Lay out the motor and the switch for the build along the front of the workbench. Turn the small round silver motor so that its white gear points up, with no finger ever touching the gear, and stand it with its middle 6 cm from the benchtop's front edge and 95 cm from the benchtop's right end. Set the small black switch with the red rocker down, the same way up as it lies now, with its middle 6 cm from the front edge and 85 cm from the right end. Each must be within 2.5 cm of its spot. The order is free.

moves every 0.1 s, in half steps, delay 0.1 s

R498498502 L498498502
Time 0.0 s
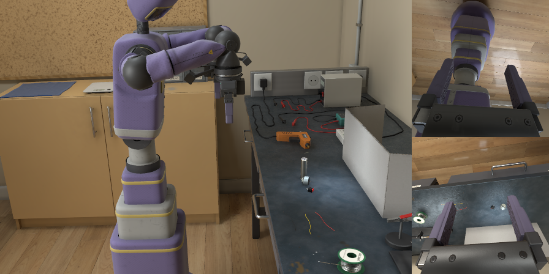C520 R513588527500600500500500600068e458554517 L505594607500600500500500400068e506554662

R497502504 L498504502
R497514504e508524499 L497516504e503528496
R498530502e511546498 L497530504e507550495
R498542502e510556500 L500542502e507560495
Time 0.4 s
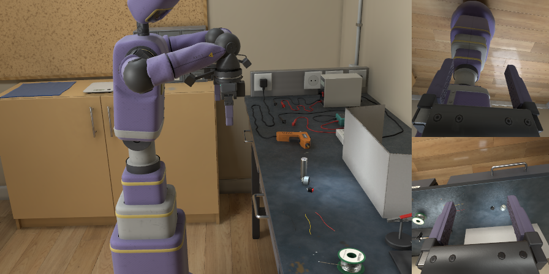C520 R513590527500600500500500600068e459556517 L505595607500600500500500400068e506556662

R498550502e508558499 L498550502e507564495
R497556504e506558499 L496554501e507566495
R497548504e508554499 L498546502e507558495
R498540502e510550500 L497542504e507554495
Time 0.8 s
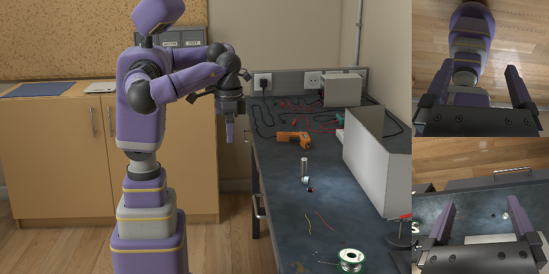C520 R513601527500600500500500600068e459569517 L505606607500600500500500400068e508570661

R498542502e508550499 L497544504e507554497
R495544503e508550499 L498546502e507554495
R495542503e508550499 L498542502e507554495
R498538502e510550500 L498538502e507552495
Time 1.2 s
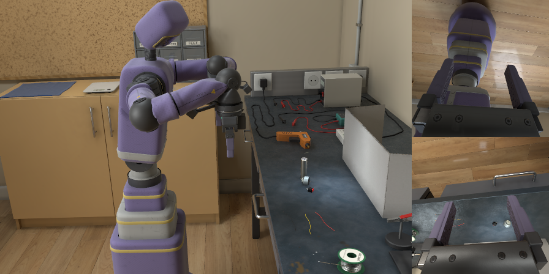C520 R513612527500600500500500600068e460580516 L505618607500600500500500400068e509582661

R498530502e512548500 L498530502e507546493
R498518502e510534500 L496518501e505532495
R497504504e508514501
R495498503e506500501
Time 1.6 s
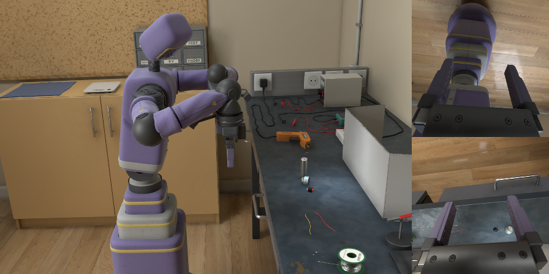C520 R513618527500600500500500600068e461590516 L505623607500600500500500400068e511591660

Re506498501
hold
hold
R519508505497506493460
R541516509496514489460
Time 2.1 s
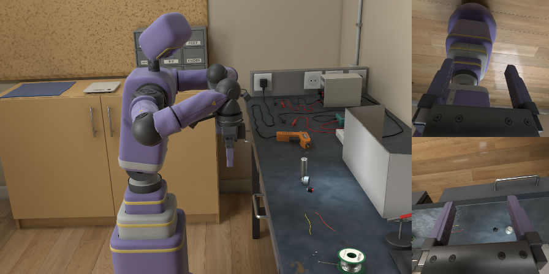C520 R512618527500600500500500600068e461590516 L505623607500600500500500400068e511591660

R561522511495522485460
R573526513494526479461
R579530514492526476500
R581530514492528476500
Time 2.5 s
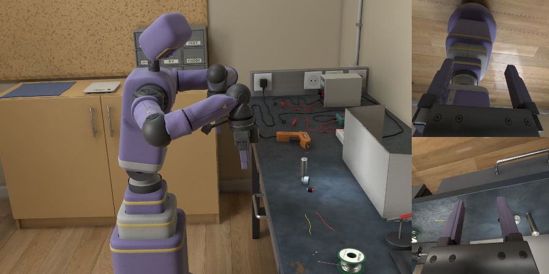C520 R525623529510599496515503599035e468591518 L505623607500600500500500400068e511591660

R579530514492528478500
R579528514492528476500
R579528514492528476500
R579528512492528476500
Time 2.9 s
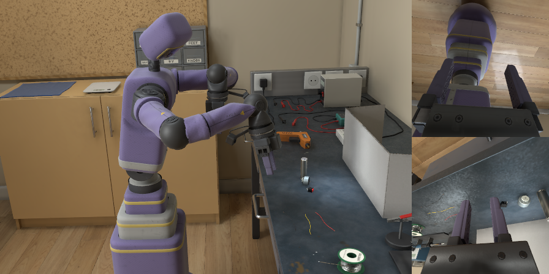C520 R541629531522597488533505594025e478595522 L505623607500600500500500400068e511591660

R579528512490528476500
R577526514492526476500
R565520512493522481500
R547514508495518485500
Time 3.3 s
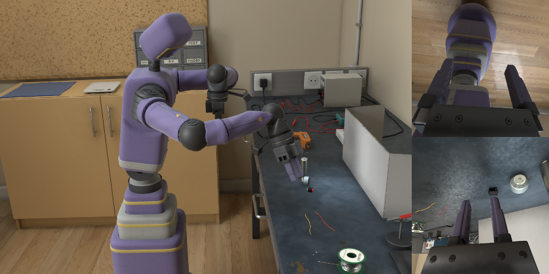C520 R561636534535590475554502584025e490599530 L505623607500600500500500400068e511591660

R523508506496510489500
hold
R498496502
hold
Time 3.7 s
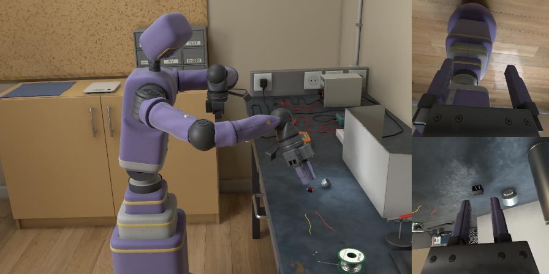C520 R567639535539587469561500579025e494601534 L505623607500600500500500400068e511591660

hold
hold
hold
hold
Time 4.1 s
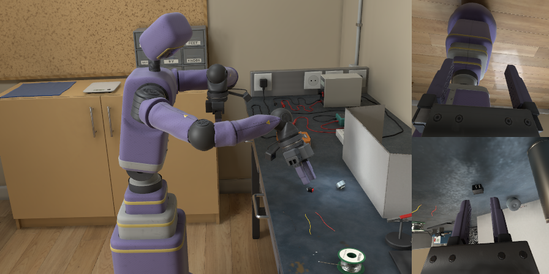C520 R567639535540587469561500579025e494601534 L505623607500600500500500400068e511591660

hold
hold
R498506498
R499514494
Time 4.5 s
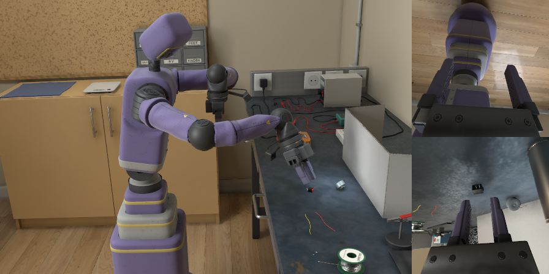C520 R567639535540586469561500579025e494601534 L505623607500600500500500400068e511591660

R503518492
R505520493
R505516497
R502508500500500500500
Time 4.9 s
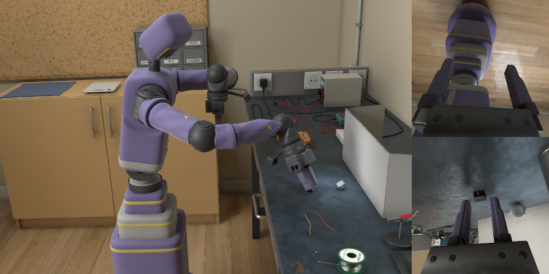C520 R569643533540587469561500579025e494603535 L505623607500600500500500400068e511591660

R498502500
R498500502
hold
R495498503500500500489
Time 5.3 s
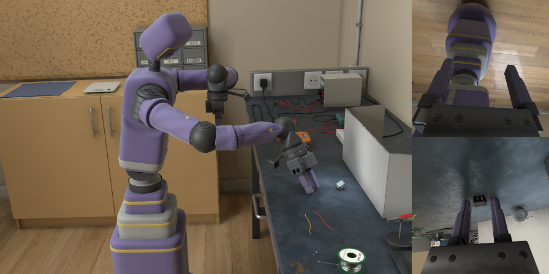C520 R569644532539587469561500579025e495603536 L505623607500600500500500400068e511591660

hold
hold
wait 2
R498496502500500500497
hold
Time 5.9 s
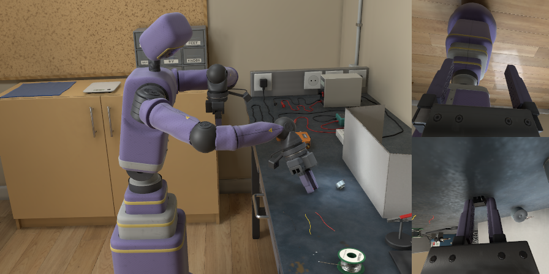C520 R569645532539587469561500579016e495603536 L505623607500600500500500400068e511591660

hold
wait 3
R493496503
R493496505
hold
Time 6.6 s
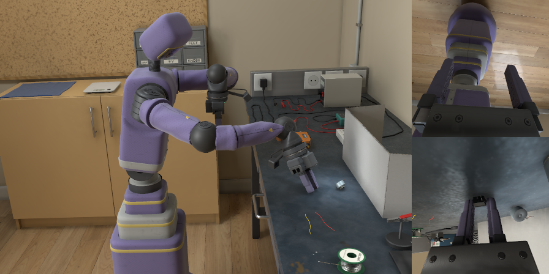C520 R569644532539587469561500579016e495603536 L505623607500600500500500400068e511591660

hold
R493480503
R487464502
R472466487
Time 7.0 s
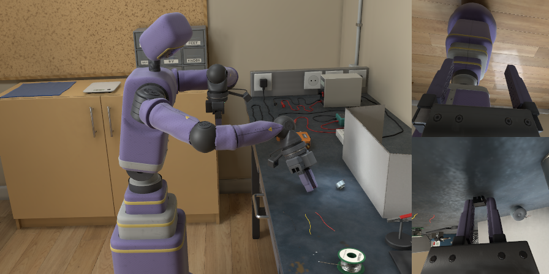C520 R569643533539587469561500579016e495603535 L505624607500600500500500400068e511591660

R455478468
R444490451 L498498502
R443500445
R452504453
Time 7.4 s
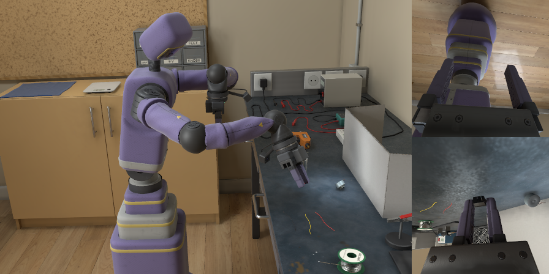C520 R561638526539587469561500579016e487601528 L505623607500600500500500400068e511591660

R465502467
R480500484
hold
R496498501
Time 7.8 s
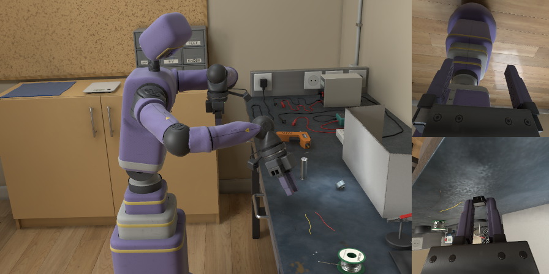C520 R553639518539587470561500579016e479600523 L505623607500600500500500400068e511591660

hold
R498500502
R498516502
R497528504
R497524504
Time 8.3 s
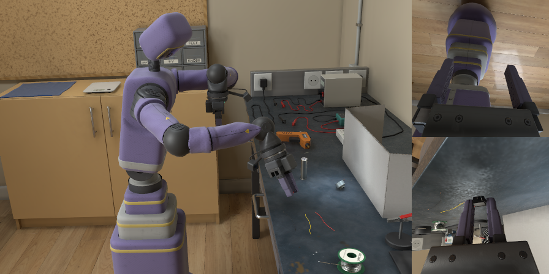C520 R553639518539587470561500579016e479600523 L505623607500600500500500400068e511591660

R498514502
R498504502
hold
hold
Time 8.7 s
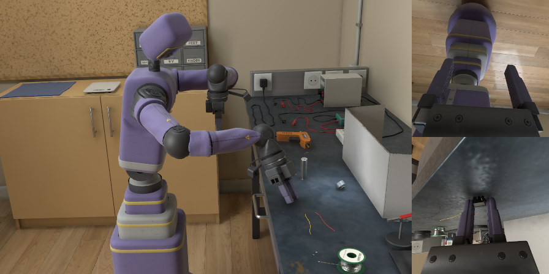C520 R553644518539587469561500579016e479602523 L505623607500600500500500400068e511591660

R496498501500500500511
hold
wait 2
R497494504
R495478505
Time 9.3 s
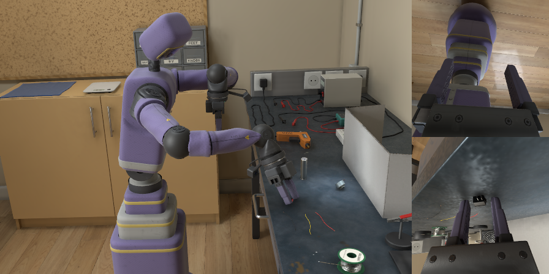C520 R553644518539587470561500579027e478601523 L505623607500600500500500400068e511591660

R494460509498498502505
R501458514488480510500
R513466521478458520500
R520474524471446527500
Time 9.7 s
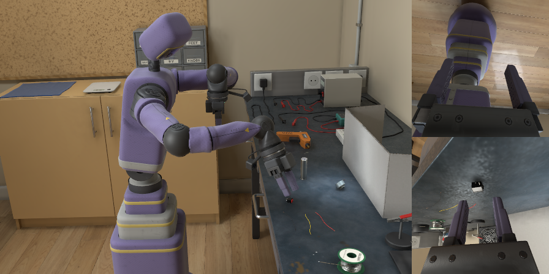C520 R553638519538587469556505583032e479600523 L505623607500600500500500400068e511591660

R524480525468440529500
R526482525466436531500
R526482525466434531500
R526484525466436531500
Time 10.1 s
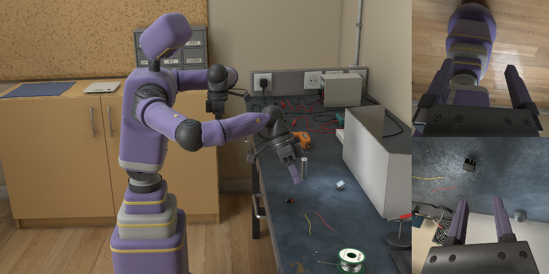C520 R559634524534587464512534593032e488598528 L505623607500600500500500400068e511591660

R526486523466436531500
R526488525466436531500
R526488525466436531500e533482534
R528490525466434531500
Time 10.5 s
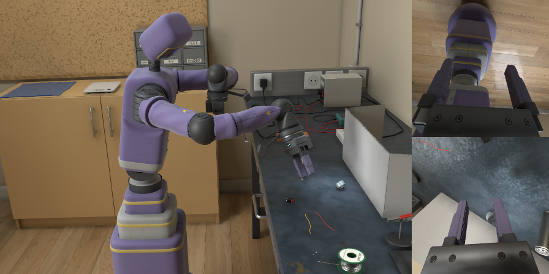C520 R565631529532585459459552575032e495596535 L505623607500600500500500400068e511591660

R528492525466436531500
R526496525466436531500
R526496525466436531500
R528498525466434531500
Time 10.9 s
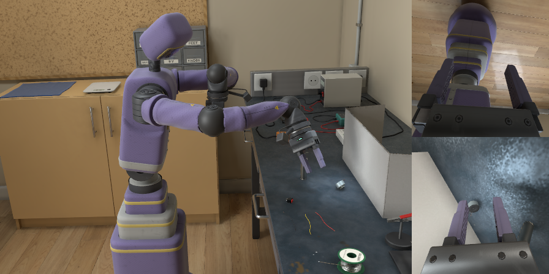C520 R572630534534582454419551530032e501593541 L505623607500600500500500400068e511591660

R528502525466434531500
R526502527466436531500
R526502525468438529500
R520500522473446524500
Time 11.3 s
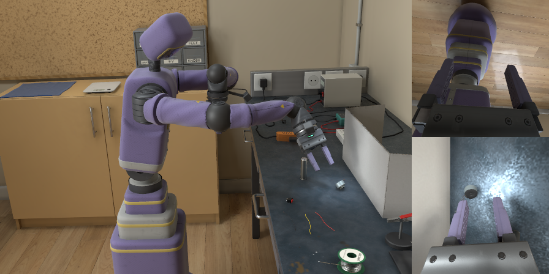C520 R579630539539578451408530475032e505593549 L505623607500600500500500400068e511591660

R513500517478460519500
R505498509488478510500
R499498506495492503500
hold
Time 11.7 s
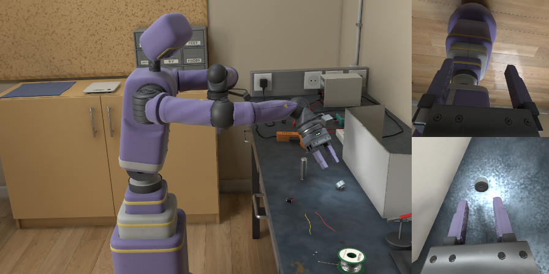C520 R583631543543576451417511445032e507593554 L505623607500600500500500400068e511591660

hold
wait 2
R491498503
R489498502
hold
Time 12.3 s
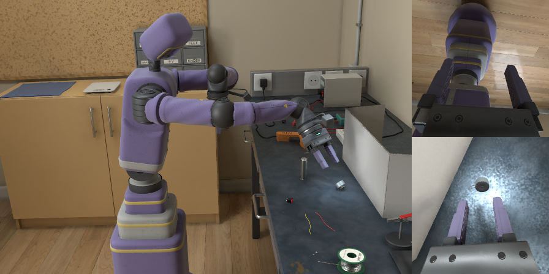C520 R583631543543576451418511444032e507593554 L505623607500600500500500400068e511591660

hold
hold
R495496503 L498500502
L498504502
R494496501e503504505 L498510502e502518500
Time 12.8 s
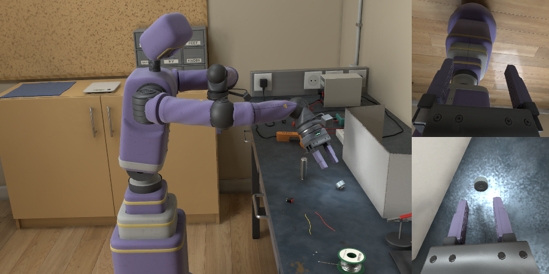C520 R583631543543576451417511445032e507593553 L505623607500600500500500400068e511591660

R494496501e504508503 L498516502e504526499
Re506514503 L498520502e504530499
Re506516503 L497524504e504532501
Re506518501 L497528504e506536501
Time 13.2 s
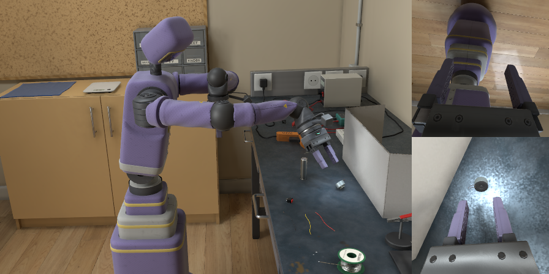C520 R583631543543576451418511445032e507594552 L505627607500600500500500400068e512596659

Re506520501 L498532502e506538499
Re508522501 L498536502e506542499
Re508524503 L498538502e508546499
Re508526503 L498540502e508548499
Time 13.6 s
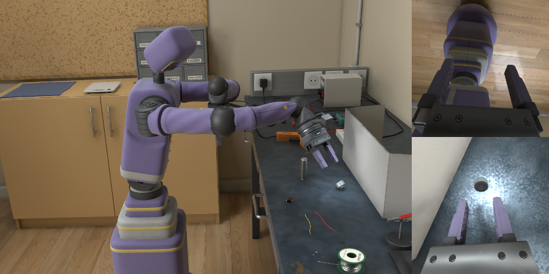C520 R583631543543576451418511445032e508598551 L505635607500600500500500400068e513604659

Re508526503 L498540502e508546499
Re509526506 L498540502e508546499
Re509524506 L498540502e508546499
Re509524508 L498540502e508546499
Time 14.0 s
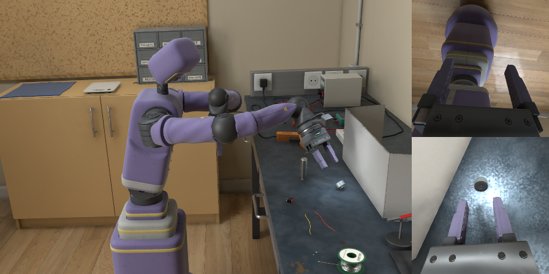C520 R583631543543576451418511445032e509603550 L505644607500600500500500400068e515614658

Re509524508 L496538501e508544499
Re509524508 L496536501e508540499
Re508522510 L498532502e508538499
Re510522510 L498528502e508536499
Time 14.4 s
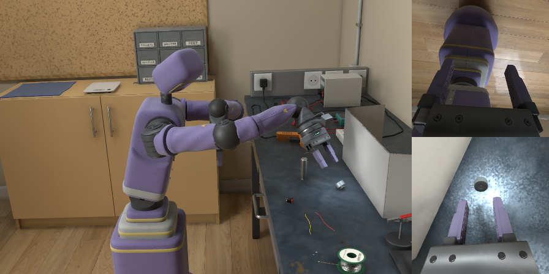C520 R583630543543576451418511444032e510608549 L505652607500600500500500400068e517623658

R496500501e508520510 L498524502e508530499
Re508516510 L498518502e506524501
R496500501e508512510 L498512502e504518501
Re506508509 L498508502e504512503
